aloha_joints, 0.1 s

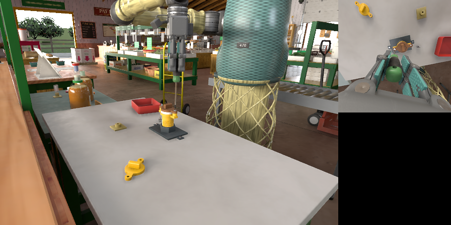R joints 93 40 92 105 -87 -93 119, 730 -112 255, 0 0 -100, -81 -58 0, 28. Torso joints 704. Camera 1374 209 331, -84 -45 -32, -48 88 2
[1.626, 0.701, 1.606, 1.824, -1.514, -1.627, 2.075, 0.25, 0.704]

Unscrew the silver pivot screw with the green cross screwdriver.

[1.622, 0.703, 1.598, 1.828, -1.520, -1.616, 2.224, 0.13, 0.703]
